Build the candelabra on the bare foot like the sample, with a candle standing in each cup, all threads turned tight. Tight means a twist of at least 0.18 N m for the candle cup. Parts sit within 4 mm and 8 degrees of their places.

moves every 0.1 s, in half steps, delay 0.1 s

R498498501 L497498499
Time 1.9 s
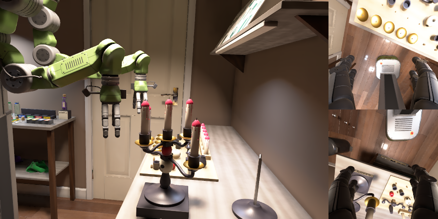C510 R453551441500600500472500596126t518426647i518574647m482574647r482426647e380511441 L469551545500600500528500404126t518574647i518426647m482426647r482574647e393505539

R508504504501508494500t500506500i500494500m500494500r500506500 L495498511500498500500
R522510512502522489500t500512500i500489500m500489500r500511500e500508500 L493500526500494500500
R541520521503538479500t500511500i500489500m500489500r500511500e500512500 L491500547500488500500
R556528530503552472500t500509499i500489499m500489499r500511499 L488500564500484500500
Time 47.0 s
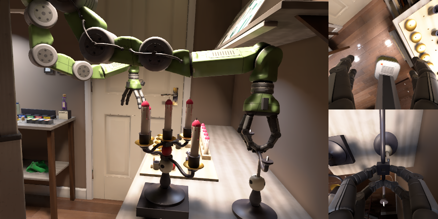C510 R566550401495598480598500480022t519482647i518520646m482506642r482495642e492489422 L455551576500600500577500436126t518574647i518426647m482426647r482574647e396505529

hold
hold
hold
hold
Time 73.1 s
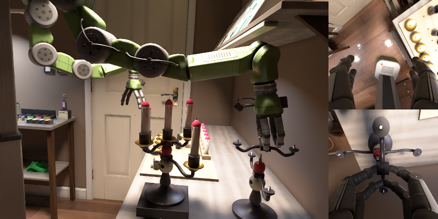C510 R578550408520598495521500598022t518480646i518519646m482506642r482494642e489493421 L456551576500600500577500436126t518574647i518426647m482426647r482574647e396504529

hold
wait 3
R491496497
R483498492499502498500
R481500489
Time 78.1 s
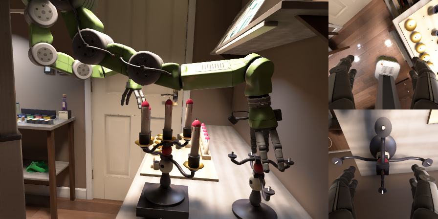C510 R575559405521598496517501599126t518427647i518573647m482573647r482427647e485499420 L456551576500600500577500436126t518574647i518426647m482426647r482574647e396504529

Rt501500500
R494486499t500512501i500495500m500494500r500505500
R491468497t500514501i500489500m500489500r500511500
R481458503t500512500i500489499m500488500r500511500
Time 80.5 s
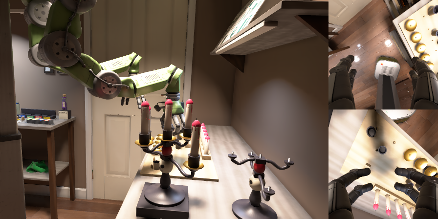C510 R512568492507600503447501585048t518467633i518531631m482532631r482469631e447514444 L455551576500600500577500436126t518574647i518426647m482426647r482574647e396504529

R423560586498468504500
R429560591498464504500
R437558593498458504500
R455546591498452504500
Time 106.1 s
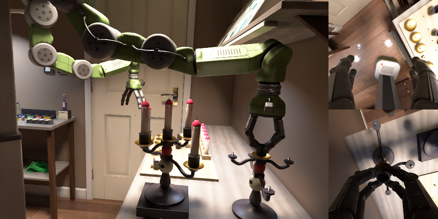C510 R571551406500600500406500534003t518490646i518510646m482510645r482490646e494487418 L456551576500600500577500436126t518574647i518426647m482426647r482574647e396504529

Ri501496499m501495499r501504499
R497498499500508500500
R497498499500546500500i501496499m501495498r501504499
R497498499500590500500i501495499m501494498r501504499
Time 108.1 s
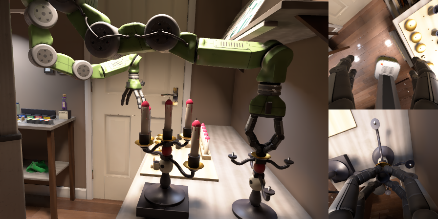C510 R571551406499600499589500455003t518489646i518509645m482509645r482490646e496475418 L455551576500600500577500436126t518574647i518426647m482426647r482574647e396504529

R498498497500620500500
R496498498500620500500
R496498498499620498500
R496498498499620498500t500503499i501499499m501498499r501504498
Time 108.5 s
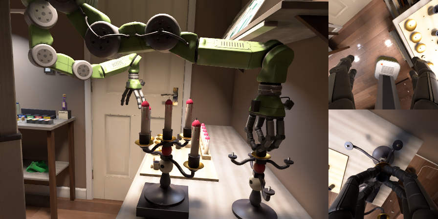C510 R571551405499600500526500403003t518489646i518508645m482509645r482490646e496475417 L455551576500600500577500436126t518574647i518426647m482426647r482574647e396504529

R496498498499620498500t500501500i500499500m500499500r500501500
R496498498500612500500t500499500i500501500m500501500r500499500
R497498499500574500500t500498500i500501500m500501500r500499500
R499498498500532500500t500498500i500502500m500502500r500498500
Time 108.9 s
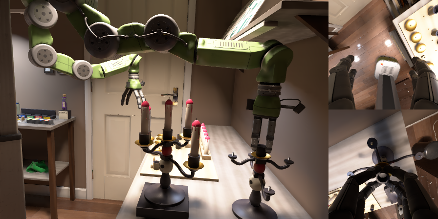C510 R571551405499600500447500415004t518489646i518509646m482510645r482489646e496475417 L455551576500600500577500436126t518574647i518426647m482426647r482574647e396504529

Rt500497500i500503500m500503500r500497500
Rt500494500i500508500m500506500r500493500
R497498499i500509500m500508500r500492500
Ri500507501m500507501r500493500
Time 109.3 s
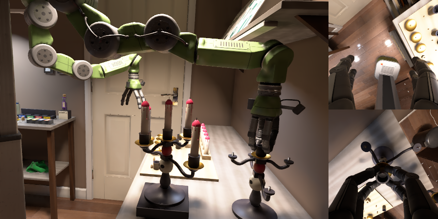C510 R571551405499600500435500424009t518486646i518511645m482512645r482487646e496475417 L455551576500600500577500436126t518574647i518426647m482426647r482574647e396504529

Rm500503501
Rm500501501r500499501
R496496501500490500500r500501501e501510502
R497498502500450500500
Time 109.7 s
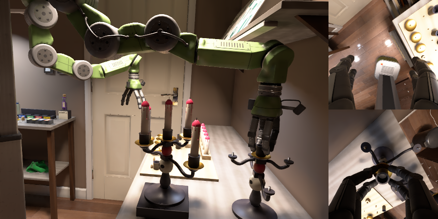C510 R571551405499600500435500424021t518481646i518519646m482519646r482479646e496475417 L456551576500600500577500436126t518574647i518426647m482426647r482574647e396504529

R497498502500404500500
R498496501499378498500
R497498499499374498500
R496498501500374500500
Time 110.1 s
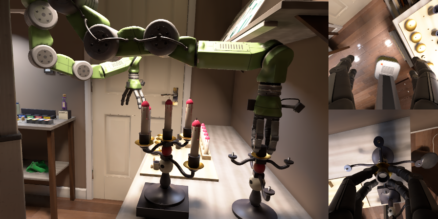C510 R571551405499600500486500401022t518481646i518519646m482519646r482481647e495479418 L456551576500600500577500436126t518574647i518426647m482426647r482574647e396505529

R496496501500372500500
R496496501500372500500
R496498501500372500500
R496498501498372501500
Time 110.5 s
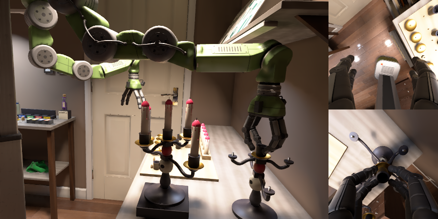C510 R571551405500600499560499420022t518481646i518519646m482519646r482481647e494483418 L456551576500600500577500436126t518574647i518426647m482426647r482574647e396505529

R496498501500374500500
R497496499500374500500
R497498499500374500500
R497496499500372500500
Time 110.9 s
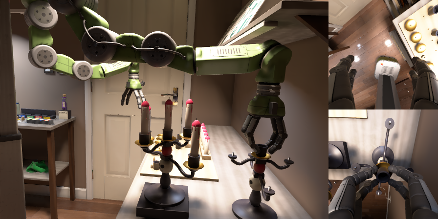C510 R571551405500600499600500507022t518481646i518519646m482519646r482481647e494486418 L456551576500600500577500436126t518574647i518426647m482426647r482574647e396505529

R496498501500372500500
R496498501498372501500
R497498502498374501500
R498496501500372500500
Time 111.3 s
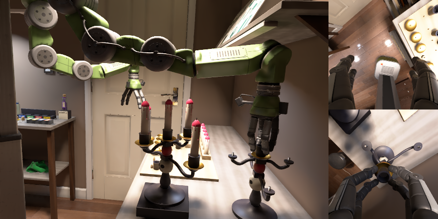C510 R571551405501600500556500583022t518481646i518519646m482519646r482481647e494489418 L456551576500600500577500436126t518574647i518426647m482426647r482574647e396505529

R497498502500372500500
R496498501500374500500
R496496501498374501500
R497496499500374500500
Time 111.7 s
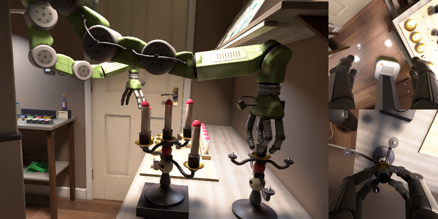C510 R571551406500600500470500595022t518481646i518519646m482519646r482481647e494491418 L456551576500600500577500436126t518574647i518426647m482426647r482574647e396505529

R497496499500372500500
R496498501500372500500
R496498501499374498500t500502500i500498500m500498500r500503499
R497498502499372498500t500504500i500496500m500495500r500506499
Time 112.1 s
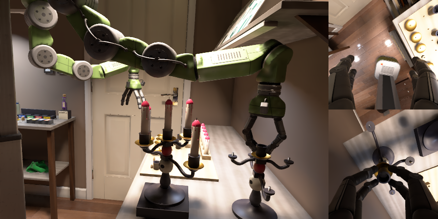C510 R571551405500600500407500537022t518481646i518519646m482519646r482481647e495493418 L456551576500600500577500436126t518574647i518426647m482426647r482574647e396505529

R498496501499380498500i500496500r500505500
R497496499500422500500t500504500i500496500m500495500r500504500
R496498501t500504500i500496500m500495500r500504500
Rt500504500i500496500m500498500r500505500
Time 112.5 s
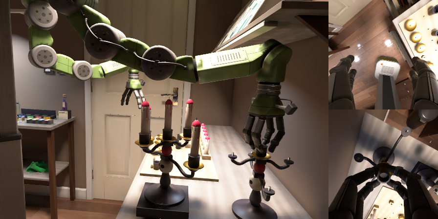C510 R571551406500600500408500461014t518485646i518515646m482514646r482486647e495495418 L455551576500600500577500436126t518574647i518426647m482426647r482574647e396505529

R496498501500508500500t500504500i500496500m500501500
R497498499500550500500t500504500i500495500r500505500
R497498499500596500500t500499500i500499500m500499500r500501500
R496498501500622500500t500502499i500496498m500493498r500505498
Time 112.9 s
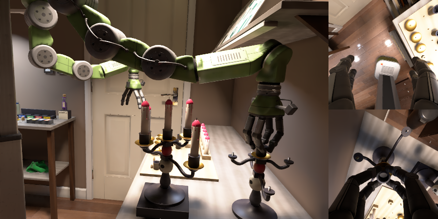C510 R571551406500600500404500471005t519490646i518511647m482514647r482490647e495494418 L456551576500600500577500436126t518574647i518426647m482426647r482574647e396505529

R496498501500626500500t500505497i500491495m500488495r500509495
R496498501500628500500t500509496i500488494m500486494r500513494
R497496499499628498500i500489495m500489495
R497496499499628498500m500489496
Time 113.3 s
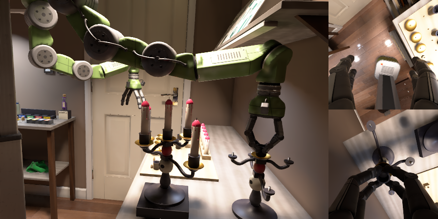C510 R571551406500600500411500545003t519490646i518509645m482511646r482491646e494492418 L456551576500600500577500436126t518574647i518426647m482426647r482574647e396505529

R496494501500628500500
R496496501502628499500
R497496499502628499500m500488495
R497496499500628500500
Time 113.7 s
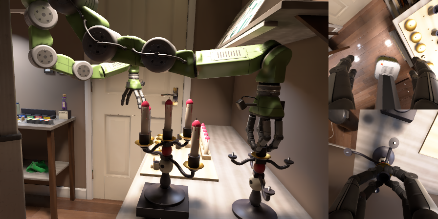C510 R571551406500600500491500600001t519492645i518509645m482510646r482493646e494489418 L456551576500600500577500436126t518574647i518426647m482426647r482574647e396505529

R497496499500628500500
R497496499500626500500
R497496499502626499500
R497496499502628499500
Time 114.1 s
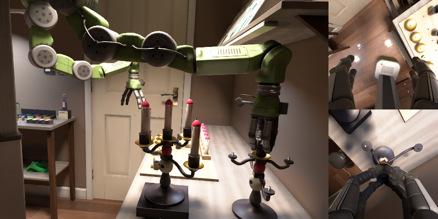C510 R571551406500600500564500577001t519492645i518509645m482509646r482493646e494485418 L455551576500600500577500436126t518574647i518426647m482426647r482574647e396505529

R497496499499628498500
R497496499500628500500
R497496499500628500500
R497496499502628499500
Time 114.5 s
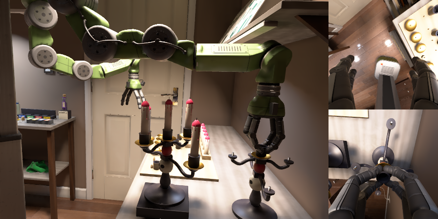C510 R571552406500600500599500487000t519492645i518508645m482509645r482493646e495480418 L455551576500600500577500436126t518574647i518426647m482426647r482574647e396505529

R497496499499626498500
R497496499499626498500
R496496501500628500500
R496496501502628499500
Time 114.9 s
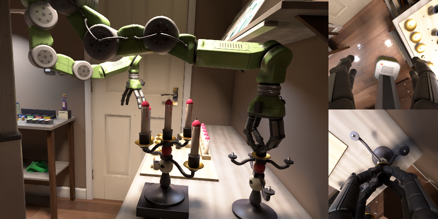C510 R571552406500600499552500415000t519492645i518508645m482509645r482492646e495476418 L456551576500600500577500436126t518574647i518426647m482426647r482574647e396505529

R497496499501628497500t499505498m500490496
R497496499499626498500t499501499i500496498m500495497r500505497
R498496501500620500500t499494501i500505501m500503500r500496500
R498496501500578500500t499489502i500511502m500509501r500490501
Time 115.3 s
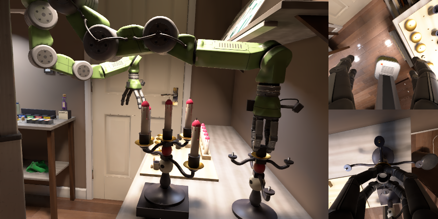C510 R571552406500600500466500406000t519492645i518508645m482509645r482492646e495476418 L455551576500600500577500436126t518574647i518426647m482426647r482574647e396505529

Rt499489501i500511501m500510501r500489501
Rt500493501i500510501m500509501r500490501
R496498501500500500500i500504500m500504500
Ri500501500m500501500r500499500
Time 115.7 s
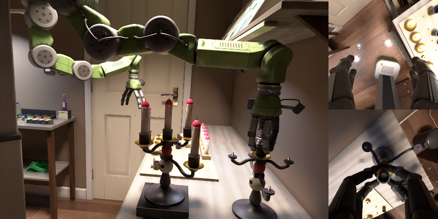C510 R571551406500600500436500423019t518482646i518517646m482517646r482483646e495476418 L456551576500600500577500436126t518574647i518426647m482426647r482574647e396505529

hold
Rt500501500
hold
R496498501500492500500e500510500
R497498499500450500500
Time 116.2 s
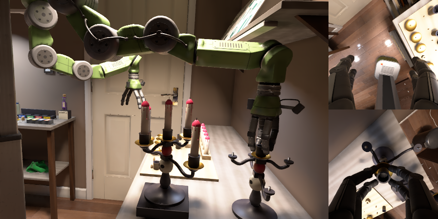C510 R571551406500600500436500423023t519481647i518520646m482520646r482480647e495476418 L455551576500600500577500436126t518574647i518426647m482426647r482574647e396505529

R496498501500404500500
R496496501500378500500
R496498501500374500500
R497498499499374498500
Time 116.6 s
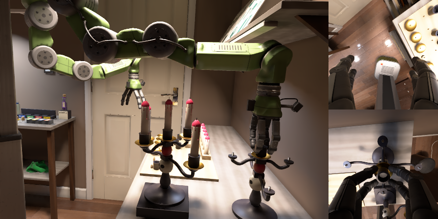C510 R571551406500600500497500400022t519481647i518520646m482519646r482480647e495479418 L456551576500600500577500436126t518574647i518426647m482426647r482574647e396505530

R496498501500372500500
R496498501500372500500
R497496499500374500500
R496498501500374500500
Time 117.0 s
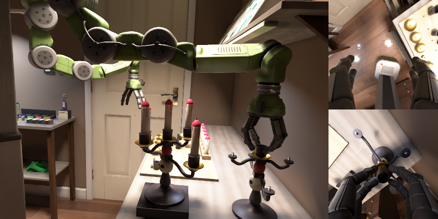C510 R571551406500600500576500435022t519481647i518520646m482519646r482480647e494483418 L455551576500600500577500436126t518574647i518426647m482426647r482574647e396505530

R497496499500372500500
R497498499500372500500
R497498499500372500500
R496498501500374500500
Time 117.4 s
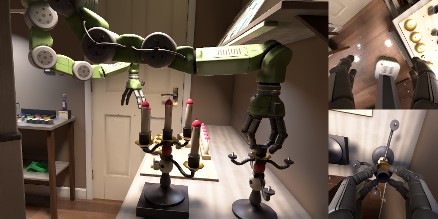C510 R571551406500600500598500519022t519481647i518520646m482519646r482480647e494486418 L456551576500600500577500436126t518574647i518426647m482426647r482574647e396505530

R496498501500372500500
R496498501500372500500
R496496501499372498500
R496498501499374498500
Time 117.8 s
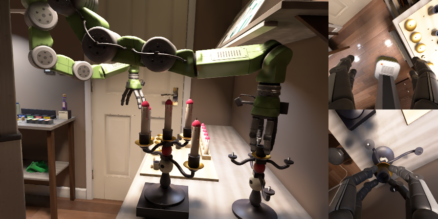C510 R571551406500600500546500589022t519481647i518520646m482519646r482480647e494489418 L456551576500600500577500436126t518574647i518426647m482426647r482574647e396505530

R496498501498374501500
R497498499498372501500
R498496501500372500500
R496498501500372500500
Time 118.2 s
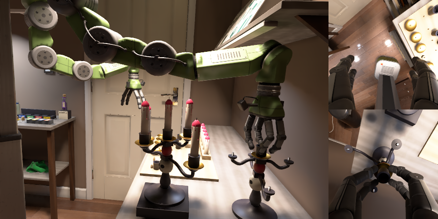C510 R571551406500600500460500592022t519481647i518520646m482519646r482480647e494492418 L455551576500600500577500436126t518574647i518426647m482426647r482574647e396505530

R496496501499372498500
R496498501499372498500
R496498501500374500500t500503500i500498500m500498500r500503500
R497498499500374500500t500505500i500495500m500496500r500505500
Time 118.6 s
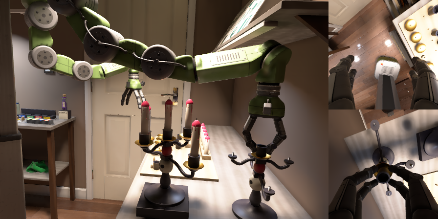C510 R571551406500600500403500526022t519481647i518520646m482519646r482480647e494494418 L456551576500600500577500436126t518574647i518426647m482426647r482574647e396505530

R497498499500382500500t500505500m500496500r500505500
R497496499500422500500t500505500i500495500m500496500r500505500
R496496501500468500500t500505500i500495500m500496500r500505500
Rt500505500i500495500m500496500r500505500
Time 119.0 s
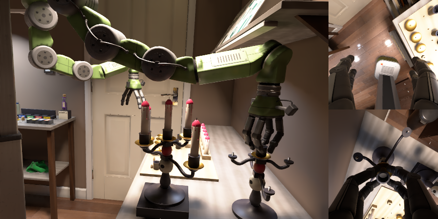C510 R571551406500600500408500460011t519488647i518514646m482515646r482486647e495496418 L456551576500600500577500436126t518574647i518426647m482426647r482574647e396505530

R496498501499508498500t500505500i500495500m500496500r500506500
R496498501499550498500t499500500i500495500m500495500r500506500
R496498501500596500500i500495500m500501500r500507499
R496498501500622500500t500499499i500494500m500501500r500507499
